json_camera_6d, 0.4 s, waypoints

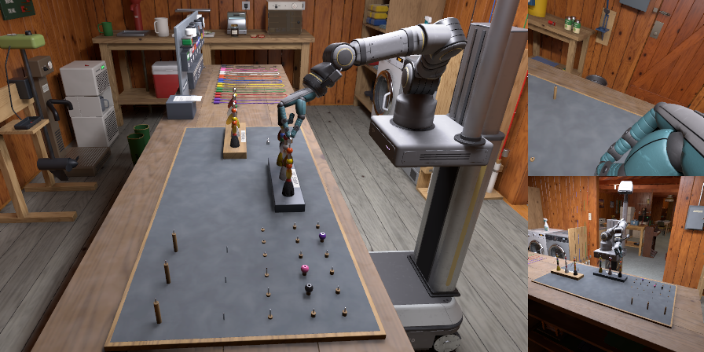R 62 -103 913, -6 100 3, -99 -6 10, 0, tips 13 32 104, 14 43 105, 6 37 56. Base. Camera 535, 0 -89 -46
{"arm": {"position": [0.062, -0.103, 0.913], "rotation": [-0.103, 0.025, -0.994, -0.993, -0.059, 0.101], "gripper": 0.000, "thumb": [0.013, 0.032, 0.104], "index": [0.014, 0.043, 0.105], "middle": [0.006, 0.037, 0.056]}, "base": [0.000, 0.000, 0.000]}

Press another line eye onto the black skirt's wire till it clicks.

{"arm": {"position": [0.062, -0.098, 0.915], "rotation": [-0.103, 0.026, -0.994, -0.993, -0.058, 0.101], "gripper": 0.000, "thumb": [0.013, 0.037, 0.103], "index": [0.015, 0.038, 0.104], "middle": [0.006, 0.037, 0.056]}, "base": [0.000, 0.000, 0.000]}
